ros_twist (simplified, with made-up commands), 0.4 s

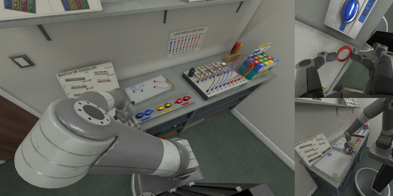R 376 201 884, -5 -4 -100, -84 -54 7, 38, tips 0 -32 158, 30 94 176, 0 29 160, -30 95 176. Base. Camera 13 139 1592, 61 -15 -78, -24 -97 0

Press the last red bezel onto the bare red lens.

twist: {linear: {x: 0.050, y: -0.221, z: 0.024}, angular: {x: -0.01, y: 0.00, z: 0.05}}
gripper: {position: 0.023}
thumb: {thumb_x: 0.000, thumb_y: 0.000, thumb_z: 0.000}
index: {index_x: 0.000, index_y: 0.000, index_z: 0.000}
middle: {middle_x: 0.000, middle_y: 0.000, middle_z: 0.000}
ring: {ring_x: 0.000, ring_y: 0.000, ring_z: 0.000}
cmd_vel: {linear: {x: 0.000, y: 0.000}, angular: {z: 0.000}}
